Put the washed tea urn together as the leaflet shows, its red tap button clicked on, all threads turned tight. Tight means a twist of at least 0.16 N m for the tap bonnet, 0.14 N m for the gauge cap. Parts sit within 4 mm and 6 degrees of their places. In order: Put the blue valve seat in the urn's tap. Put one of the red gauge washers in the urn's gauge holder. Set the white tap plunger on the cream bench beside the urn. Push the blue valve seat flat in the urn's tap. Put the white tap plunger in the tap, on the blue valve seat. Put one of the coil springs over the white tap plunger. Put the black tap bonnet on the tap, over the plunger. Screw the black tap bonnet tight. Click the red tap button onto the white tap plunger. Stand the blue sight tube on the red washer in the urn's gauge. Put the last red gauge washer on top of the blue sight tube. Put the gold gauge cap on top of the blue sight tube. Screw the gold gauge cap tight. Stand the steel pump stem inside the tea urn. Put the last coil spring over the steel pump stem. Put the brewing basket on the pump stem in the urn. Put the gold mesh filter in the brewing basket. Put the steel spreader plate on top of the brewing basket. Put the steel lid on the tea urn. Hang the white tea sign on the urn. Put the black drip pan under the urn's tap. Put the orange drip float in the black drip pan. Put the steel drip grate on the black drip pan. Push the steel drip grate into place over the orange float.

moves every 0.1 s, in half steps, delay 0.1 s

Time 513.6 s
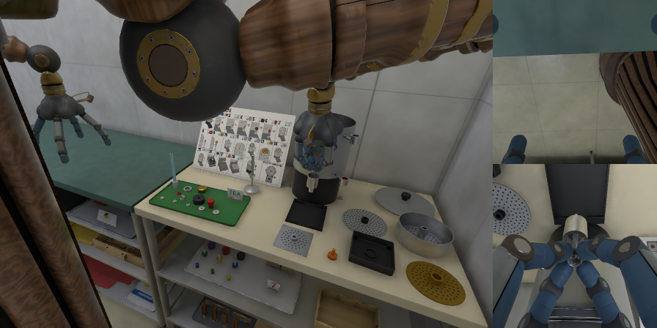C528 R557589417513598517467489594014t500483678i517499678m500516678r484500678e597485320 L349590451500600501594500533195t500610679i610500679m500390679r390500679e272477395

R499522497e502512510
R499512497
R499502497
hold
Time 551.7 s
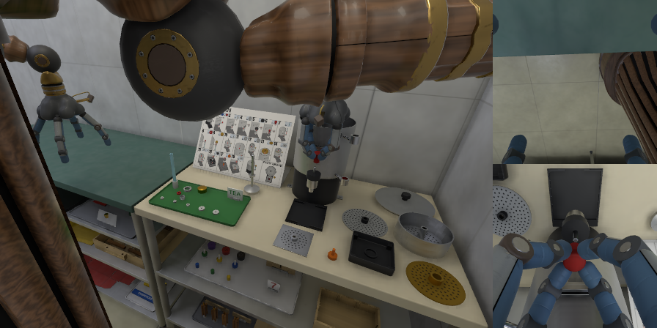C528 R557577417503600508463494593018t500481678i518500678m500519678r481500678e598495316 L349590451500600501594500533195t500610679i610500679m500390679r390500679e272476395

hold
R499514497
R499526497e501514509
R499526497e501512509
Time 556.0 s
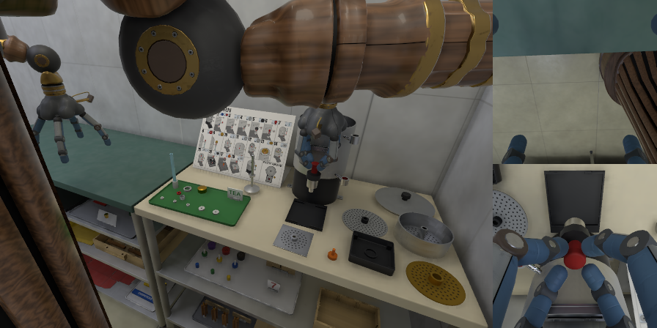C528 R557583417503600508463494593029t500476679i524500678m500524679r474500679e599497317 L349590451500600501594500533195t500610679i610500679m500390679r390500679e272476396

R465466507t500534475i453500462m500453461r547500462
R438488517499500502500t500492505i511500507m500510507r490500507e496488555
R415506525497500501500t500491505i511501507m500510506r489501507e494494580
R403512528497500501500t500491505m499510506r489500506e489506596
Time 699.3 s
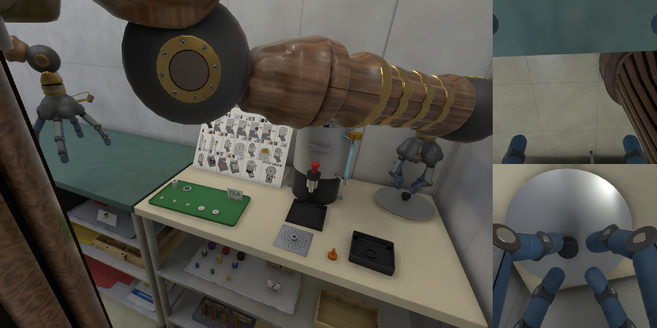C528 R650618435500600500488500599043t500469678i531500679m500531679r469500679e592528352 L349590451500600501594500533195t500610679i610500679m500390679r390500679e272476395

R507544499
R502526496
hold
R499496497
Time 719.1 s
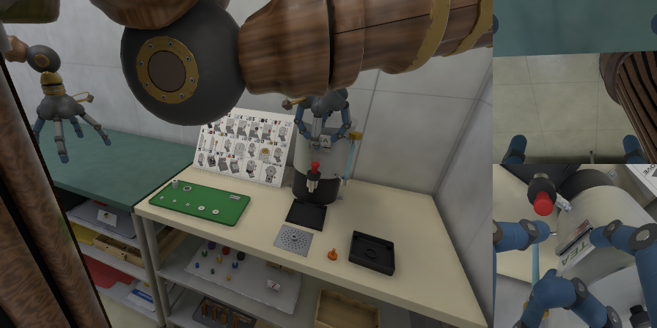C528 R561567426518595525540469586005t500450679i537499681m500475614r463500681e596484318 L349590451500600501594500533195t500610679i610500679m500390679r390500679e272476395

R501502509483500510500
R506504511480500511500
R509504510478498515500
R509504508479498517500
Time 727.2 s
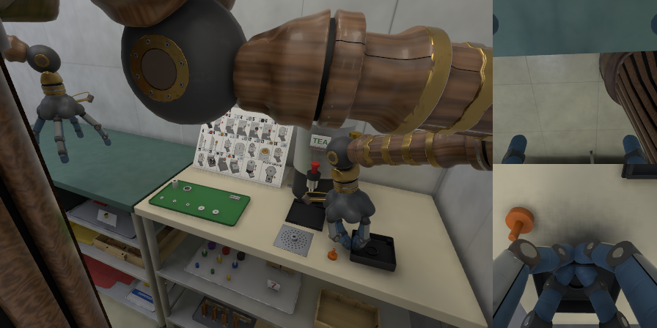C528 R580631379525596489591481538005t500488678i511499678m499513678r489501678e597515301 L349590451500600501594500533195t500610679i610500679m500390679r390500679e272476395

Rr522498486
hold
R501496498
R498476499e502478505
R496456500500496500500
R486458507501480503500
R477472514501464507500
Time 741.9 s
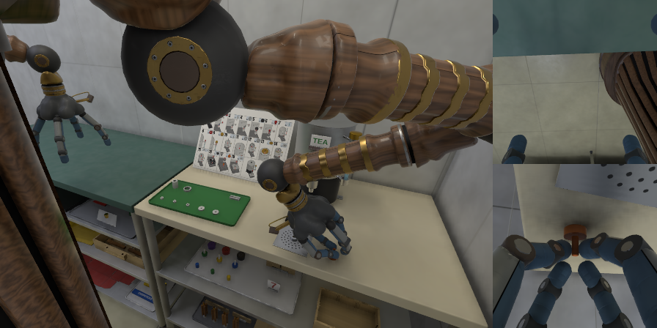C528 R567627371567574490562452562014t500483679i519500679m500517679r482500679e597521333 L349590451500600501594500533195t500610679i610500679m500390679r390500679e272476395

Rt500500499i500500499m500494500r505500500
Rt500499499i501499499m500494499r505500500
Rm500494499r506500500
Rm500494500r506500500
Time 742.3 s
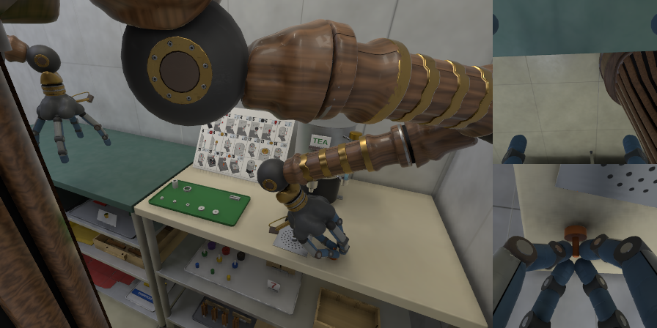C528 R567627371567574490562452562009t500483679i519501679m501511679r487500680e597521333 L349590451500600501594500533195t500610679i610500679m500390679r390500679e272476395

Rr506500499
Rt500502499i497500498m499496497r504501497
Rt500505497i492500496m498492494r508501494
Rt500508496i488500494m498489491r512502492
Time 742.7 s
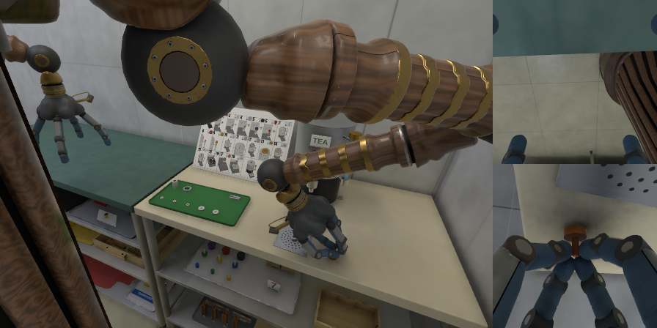C528 R567627371567574490562452562005t500484678i518501678m502508679r490498679e597521333 L349590451500600501594500533195t500610679i610500679m500390679r390500679e272476395

Ri489499495
hold
hold
R500478500499500502500e499478506
R502458505497498503500i491498495
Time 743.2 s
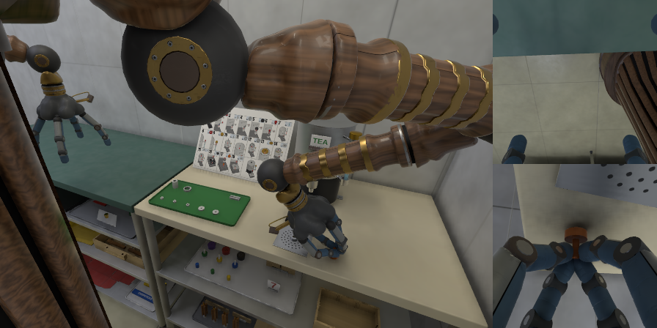C528 R567627371566574490562453562003t500485678i517501678m502508678r491498678e597519334 L349590451500600501594500533195t500610679i610500679m500390679r390500679e272476395

R508466521491492507500
R516486539484484513500
R516496553483468523500
R517500557488456534500
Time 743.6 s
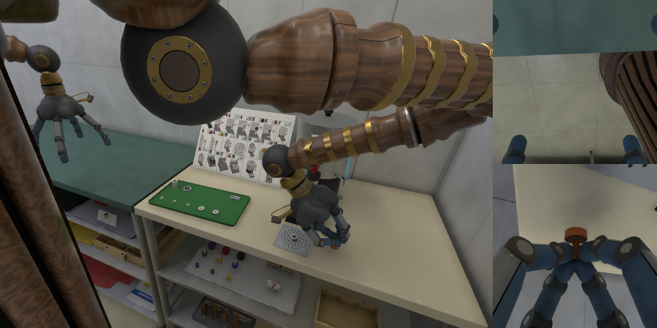C528 R569621378561578490559464572003t500485678i516501677m502508678r491498678e598508334 L349590451500600501594500533195t500610679i610500679m500390679r390500679e272476395

R514492549499448537500e503410436
R507484540513442536500e498412408
R503480534519440532500e495424391
R501480533523440527500
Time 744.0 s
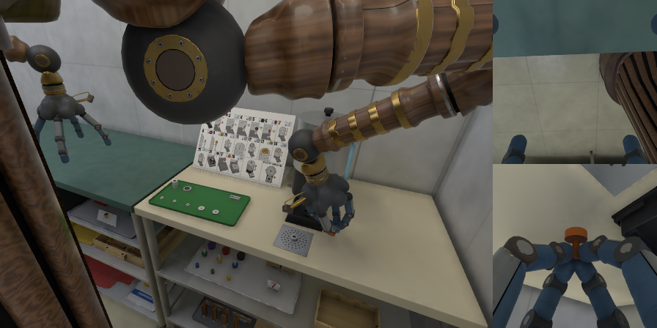C528 R570620389539591511533475591003t500485678i517501677m502508677r491498678e597490318 L349590451500600501594500533195t500610679i610500679m500390679r390500679e272476395

R500486535528438521500i491497495e490484376
R497494538533438514500e489512389
R480502537533442499500e494546413
R457506534531448483500
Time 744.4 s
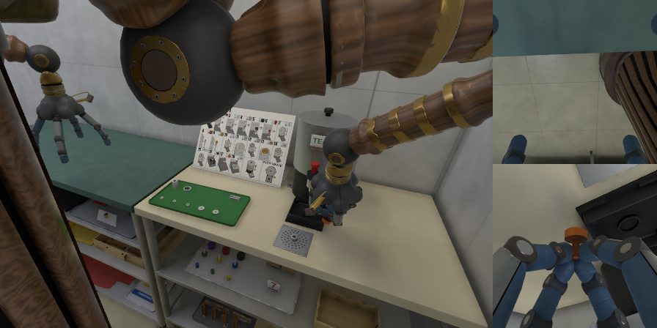C528 R569618399516589542494458591003t500485678i517501677m502508677r491498678e595491297 L349590451500600501594500533195t500610679i610500679m500390679r390500679e272476395

R436504531525460467500
R428502530518474458500
R449508537512488466500
R481516544506496481500
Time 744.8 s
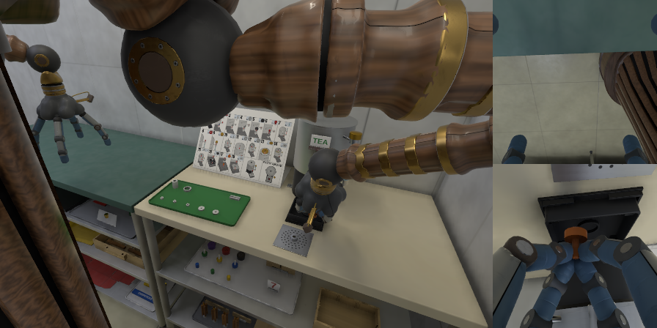C528 R557619407522577560459452578003t500485678i517501677m502508677r491498678e597514296 L349590451500600501594500533195t500610679i610500679m500390679r390500679e272476395

R503520545503498493500e505534550
R510520537
R509512519i491496496
R503502503
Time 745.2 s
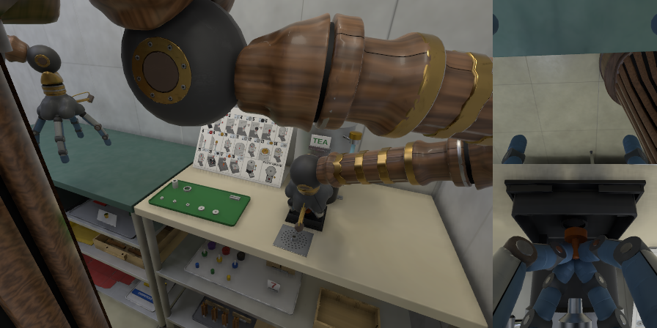C528 R558623417526575561456453576003t500485678i517501677m502508677r491498678e597519304 L349590451500600501594500533195t500610679i610500679m500390679r390500679e272476395

hold
R497498497501500498500
hold
hold
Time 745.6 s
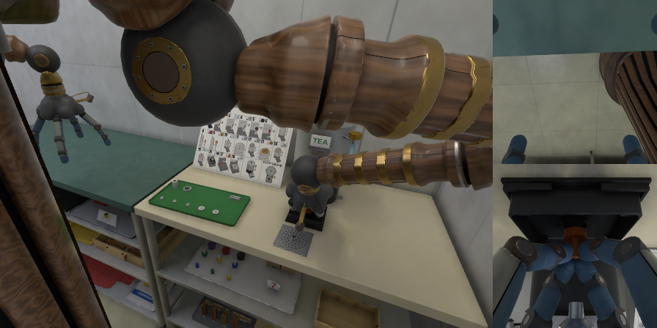C528 R557623417526574562455453576003t500485678i517501678m502508677r491498678e597519304 L349590451500600501594500533195t500610679i610500679m500390679r390500679e272476395

hold
hold
R498510495
R497518492
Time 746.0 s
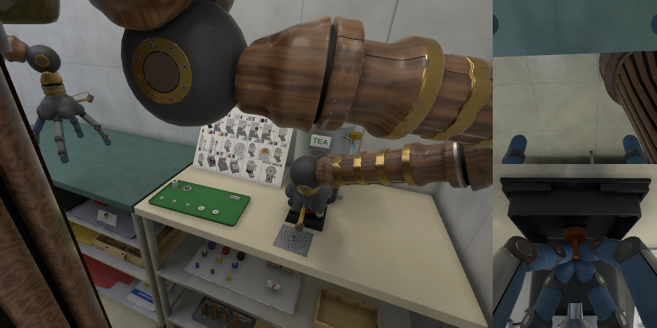C528 R557624417526574561455453576003t500485678i517501678m502508677r491498678e597520304 L349590451500600501594500533195t500610679i610500679m500390679r390500679e272476395

R498512495
hold
R501502498
hold
R501500498
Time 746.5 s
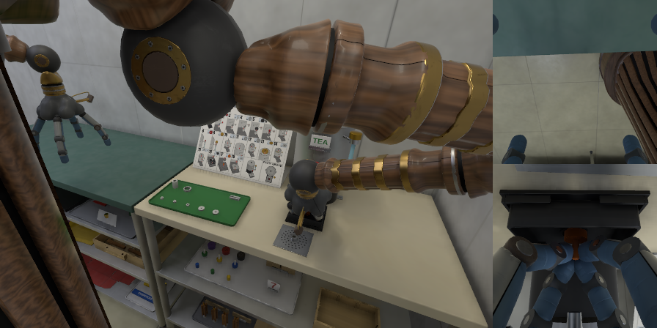C528 R557625416526574562455453576003t500485678i516501678m502508677r491498678e597522303 L349590451500600501594500533195t500610679i610500679m500390679r390500679e272476395

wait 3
Ri493496496m498491495r509502494
Rt500502499i497498498m499496498r504501498
Rt500499500i501500500m500501500r499500500
Ri501500500m500501500r499500500
Rt500498500i501500500m500502500r498499500
Rt500498500i502500500m500502500r498500500
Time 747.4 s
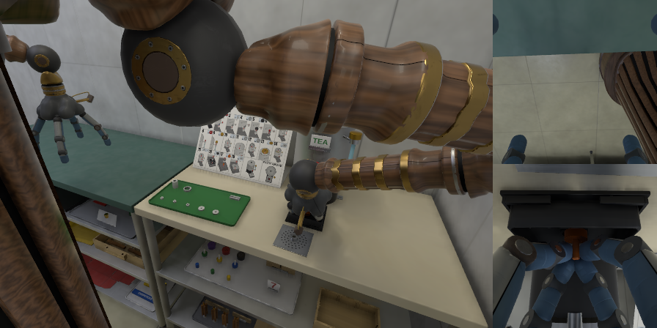C528 R557626416526574561455453576008t500483678i519501678m502510678r488498679e597522303 L349590451500600501594500533195t500610679i610500679m500390679r390500679e272476395

Rt500495500i504500500m500505500r495500500
Rt500493500i506499500m499512500r489501500
Rt500495500r489502500
Rt500497501i502499501m498509501
Rm498505501
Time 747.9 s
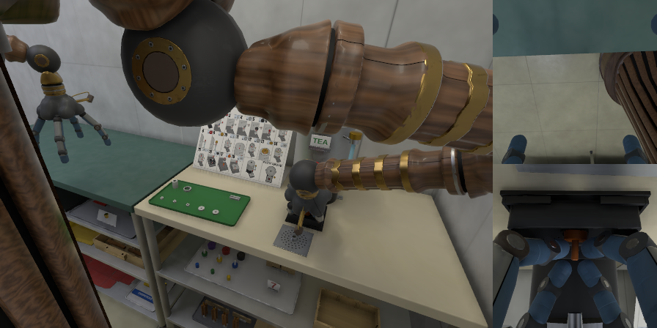C528 R557626416526574561455453576024t500477678i524501678m502520678r479499678e597522303 L349590451500600501594500533195t500610679i610500679m500390679r390500679e272476395

hold
hold
R499498497
R500498500
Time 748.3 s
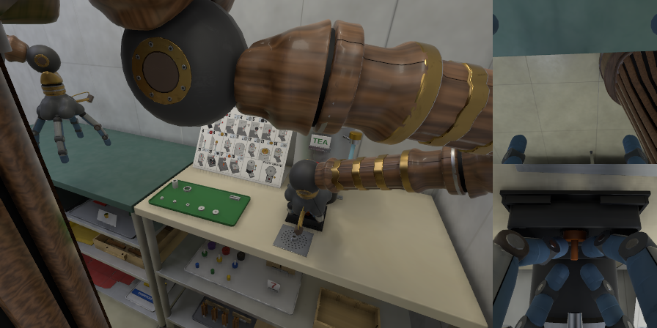C528 R557625416526574561455453576028t500476679i523501679m500523679r476500678e597522303 L349590451500600501594500533195t500610679i610500679m500390679r390500679e272476395

R504500506
R505500509
hold
hold
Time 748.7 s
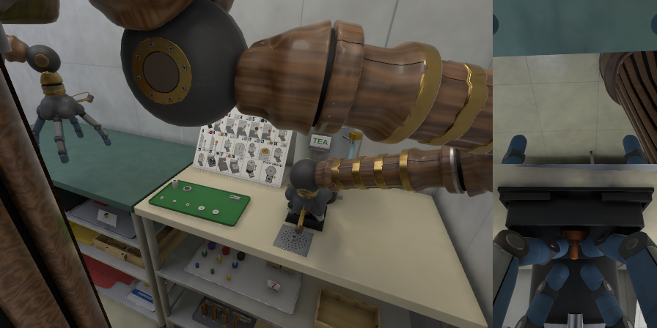C528 R558626418526574561455453576028t500476679i524500679m500523679r476500678e597522304 L349590451500600501594500533195t500610679i610500679m500390679r390500679e272476395

R501498498
hold
Rt500505500i495500500m500496500r504500500
hold
Rt500505500i494500500m500495500r504500500
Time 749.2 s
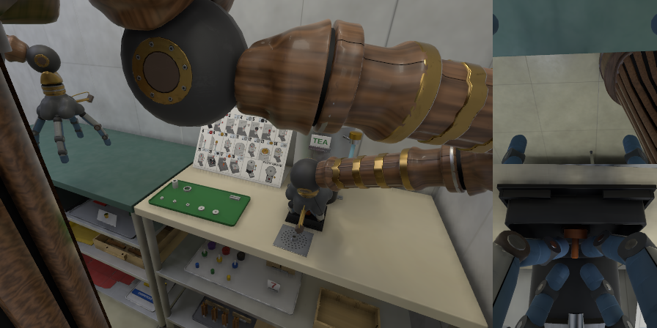C528 R558625418526574561455453576022t500480679i521500679m500521679r479500679e597521304 L349590451500600501594500533195t500610679i610500679m500390679r390500679e272476395

Rt500505500i494500500m500495500r505500500
Rt500505500i494500500m500495500r505500500
Rt500501500i499500499m500495500r505500500
Rm500495500r505500500
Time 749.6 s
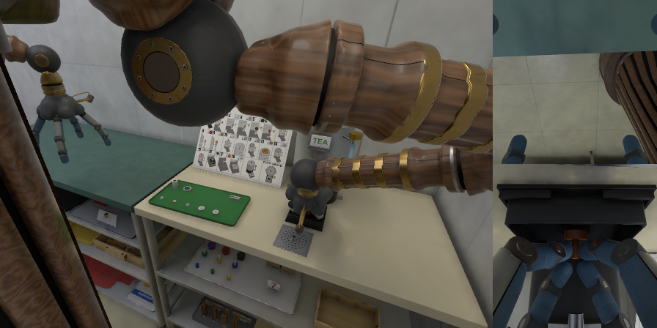C528 R558625418526574561455453576013t500483680i517501680m500516679r484500679e597522304 L349590451500600501594500533195t500610679i610500679m500390679r390500679e272476395

Rm500495500r505500500
Rm500494500r505500500
Rm500494500r506500500
Rm500494499r506500499
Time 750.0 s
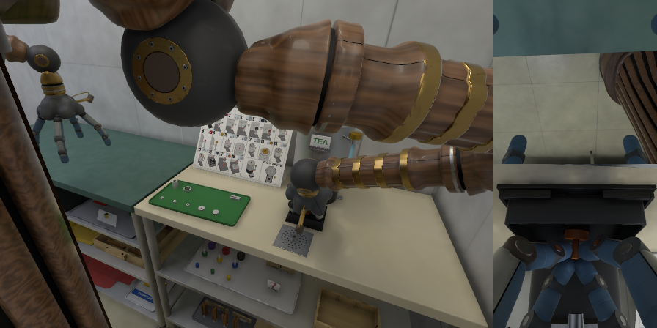C528 R558625418526574561455453576009t500482679i518501679m500511680r488499680e597522304 L349590451500600501594500533195t500610679i610500679m500390679r390500679e272476395

Rt500502499i498499499m500496498r503501498
Rt500505497i493499497m499493495r507501495
Rt500508496i489499495m499489493r511502493
Rt500509496i488499494m498488492r512502493
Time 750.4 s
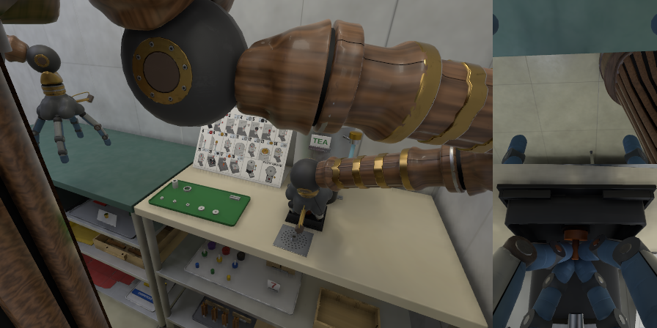C528 R558625418526574561455453576005t500484678i516501678m502509679r490498678e597522304 L349590451500600501594500533195t500610679i610500679m500390679r390500679e272476395

Rt500508496
hold
hold
Rt500505497i491498495m499491495r508501495
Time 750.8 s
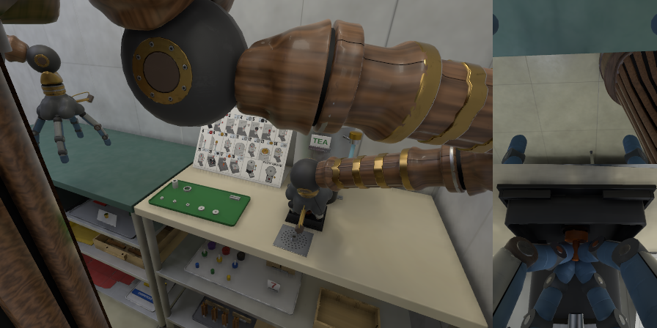C528 R558625418526574561455453576004t500485678i516502678m501508678r492499678e597522304 L349590451500600501594500533195t500610679i610500679m500390679r390500679e272476395

R500496500t500504498i493498496m499492496r506501496
R501496503
R501498503
R502502501
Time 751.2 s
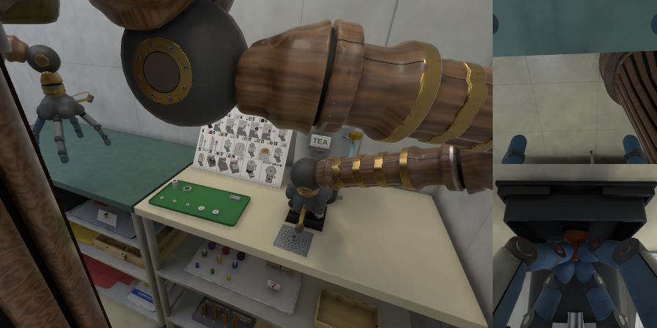C528 R558625418526574561455453576005t500484679i516501678m501508679r491498678e597521305 L349590451500600501594500533195t500610679i610500679m500390679r390500679e272476395

hold
hold
Ri494499497m500493496r506501497
Rt500501499i498499499m500498499r502501499
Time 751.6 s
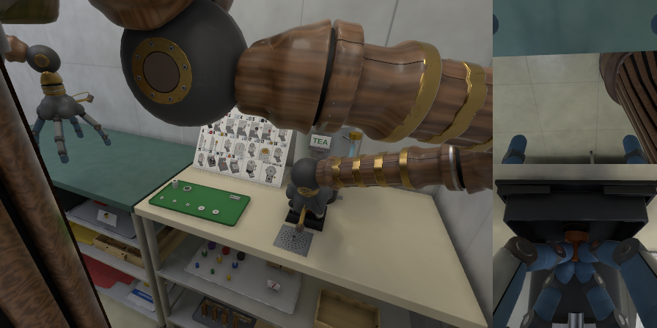C528 R558625418526574561455453576004t500484679i516502678m501508679r491498678e597521305 L349590451500600501594500533195t500610679i610500679m500390679r390500679e272476395

Rt500499500i501500500m499500500r500501500
Rt500498500m500501500r499500500
Rt500498500i502500500m500502500r498500500
Rt500498499i502500499m500502499r498500499
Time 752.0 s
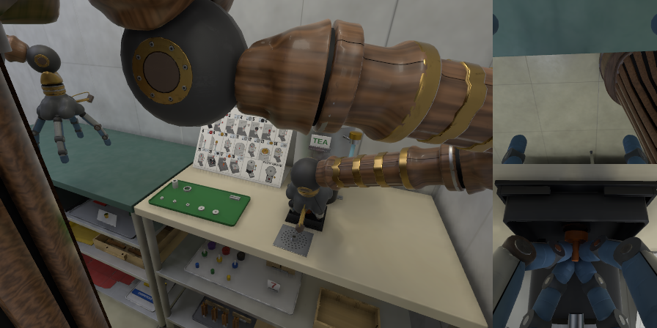C528 R558625418526574561455453576009t500482679i518502678m501510679r489498679e597521305 L349590451500600501594500533195t500610679i610500679m500390679r390500679e272476395

R499500497t500494500i506499500m499507500r493501500
Rt500493500i509499500m499512499r489501500
Rt500495501i506499501m499512500
Rt500499501i502499501r493501501
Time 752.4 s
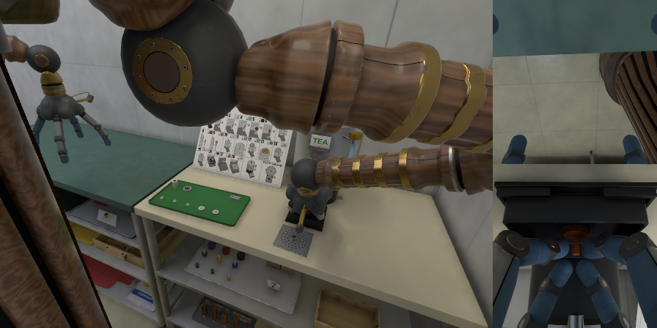C528 R558626418526574561455453576024t500476679i525501678m500520678r480499678e597522305 L349590451500600501594500533195t500610679i610500679m500390679r390500679e272476395

Ri499499501m500504501r496501501
Rt500501500
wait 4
R498498499
hold
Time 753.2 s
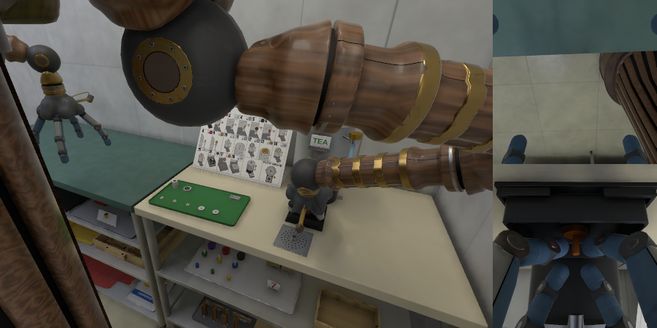C528 R558626418526574561455453576028t500477679i524500679m500524679r476500679e597522305 L349590451500600501594500533195t500610679i610500679m500390679r390500679e272476395

hold
hold
R494482484t500499500i501500500m500501500r499500500
R488468471499500502500
R488470467494498504500t500499500
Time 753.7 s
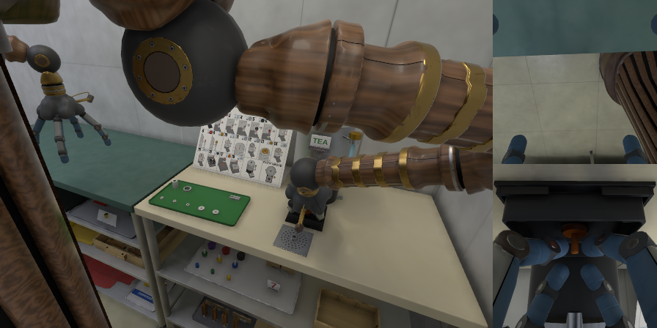C528 R557623416526574561456453576028t500476679i524500679m500524679r476500679e597519302 L349590451500600501594500533195t500610679i610500679m500390679r390500679e272476395

R488482471486494507500
R490496474476490509500e507406549
R488506471465486511500e504388576
R479502458457482510500e496390581
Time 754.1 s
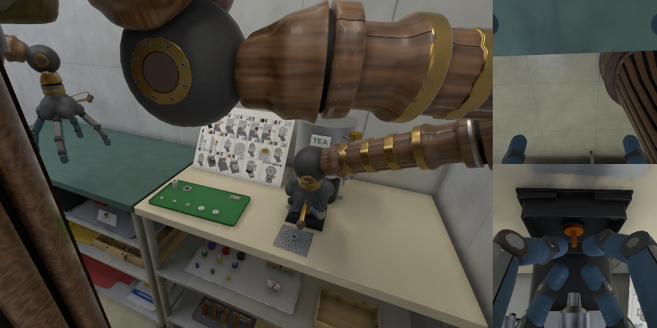C528 R554621409519583552454461579030t500476679i525500679m500525679r476500679e598501310 L349590451500600501594500533195t500610679i610500679m500390679r390500679e272476395

R465494444453478508500e485380596
R457494434449476508500e471372623
R455498433448474510500e457382636
R461500444454476511500e463420606
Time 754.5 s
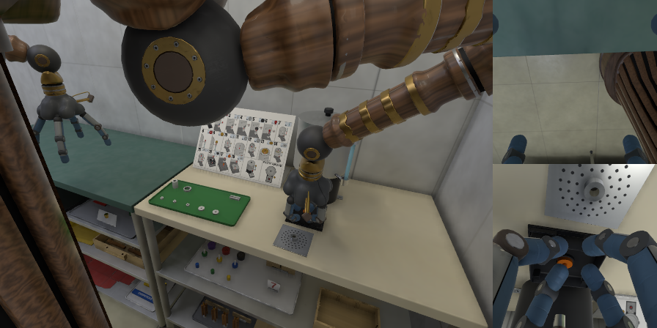C528 R546621396507598521442487580030t500476679i525500679m500525679r476500679e593476333 L349590451500600501594500533195t500610679i610500679m500390679r390500679e272476395

R471498457466482509500e476464566
R481500472480490507500e489488535
Re496498515
hold
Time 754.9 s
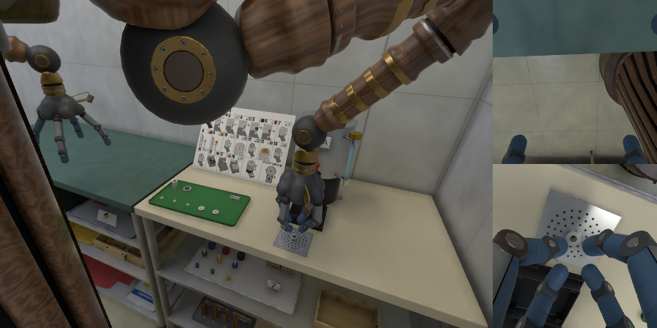C528 R540621387500600501434499575030t500476679i525500679m500525679r476500679e590472341 L349590451500600501594500533195t500610679i610500679m500390679r390500679e272476395

R501500498497500501500
hold
hold
R503522499e517542486
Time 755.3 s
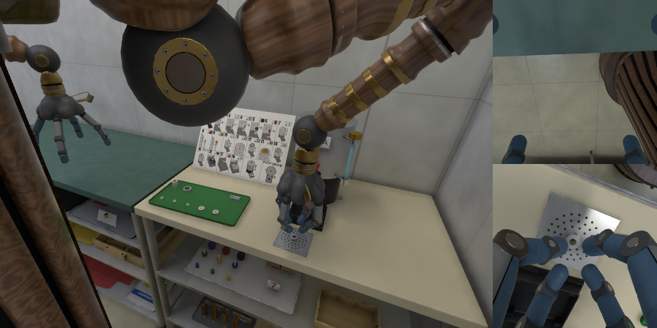C528 R540621387500600500434500575030t500476679i525500679m500525679r476500679e590471342 L349590451500600501594500533195t500610679i610500679m500390679r390500679e272476395

R505544498e528582475
R504552495e531588470
R503544497503500499500e524578469
R501524498e513548480
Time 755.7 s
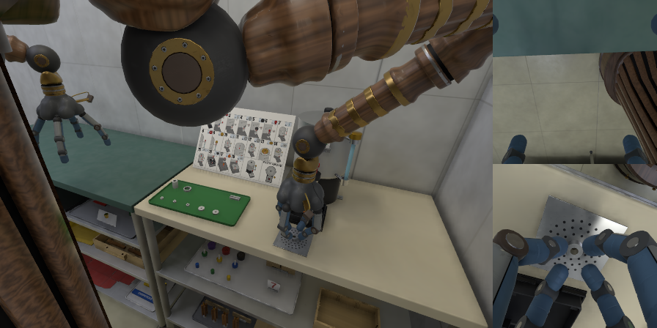C528 R541630387499600499434500575030t500476679i525500679m500525679r476500679e596489335 L349590451500600501594500533195t500610679i610500679m500390679r390500679e272476395

R498506499e505516493
hold
Rt500499500
R501500498
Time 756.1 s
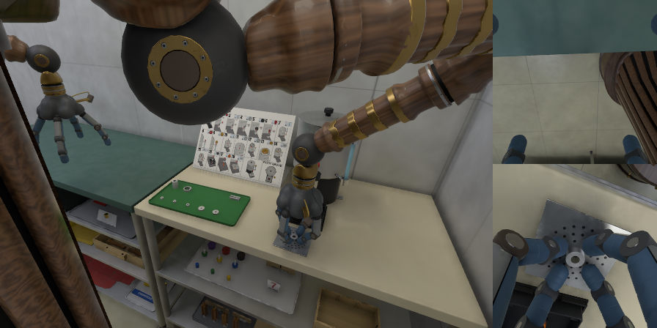C528 R541632387500600500434500575029t500476679i525500679m500525679r476500679e596491334 L349590451500600501594500533195t500610679i610500679m500390679r390500679e272476395

Rt500503500i497500500m500497500r503500500
Rt500505500i495500500m500495500r505500500
Rm500495500
Rt500505500i495500500m500495500r505500500
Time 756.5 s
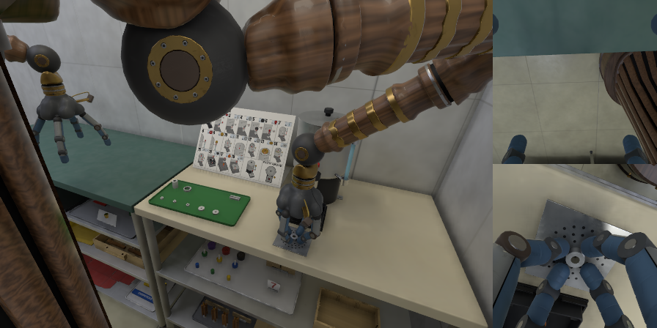C528 R541632387500600500434500575022t500480679i521500679m500521679r479500679e596491334 L349590451500600501594500533195t500610679i610500679m500390679r390500679e272476395

Rt500505500i495500500m500495500r505500500
Rt500505500i495500500m500495500r505500500
Rt500501499i498500499m500498499r502500499
Rt500510493i484500490m500483490r516500490
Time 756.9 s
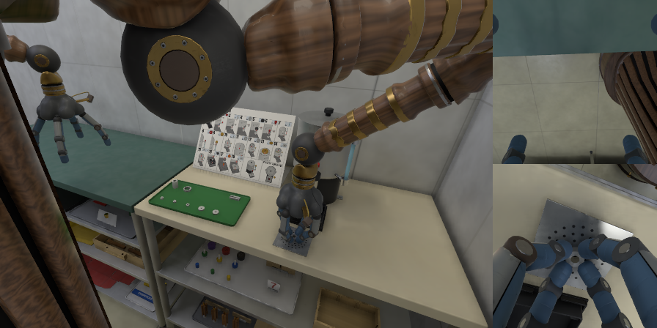C528 R541632387500600500434500575017t500482680i518500680m500519680r482500680e596491334 L349590451500600501594500533195t500610679i610500679m500390679r390500679e272476395

Rt500520486i470500479m500470479r530500479
Rt500527482i462500471m500462471r538500471
Rt500525483i464500473
Rt500519488i469500477m500470478r531501477
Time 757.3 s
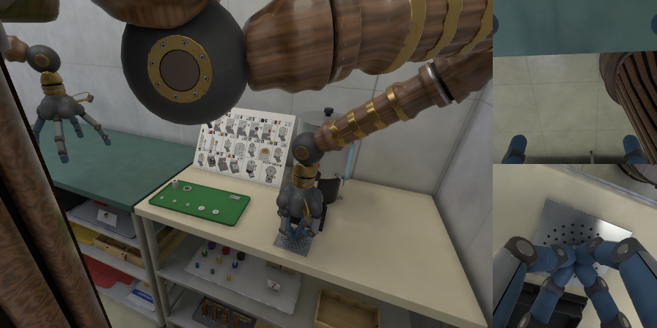C528 R541631387500600500434500575003t500489675i513500676m500512675r487499676e596490334 L349590451500600501594500533195t500610679i610500679m500390679r390500679e272476395

Rt500519487i468500476m500470477r532501476
Rm500469476r532501475
hold
R501504498
R501490498e503508482
R502472501502498501500e506506461
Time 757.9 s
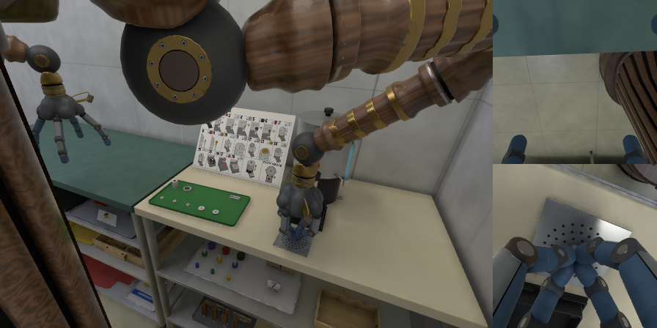C528 R541631388500600500434500575003t500489675i513500676m500511676r487499676e597491332 L349591451500600501594500533195t500610679i610500679m500390679r390500679e272476395

R510458507511498500500e502490449
R521456518519496502500
R529458528523494501500
R534458537527494503500
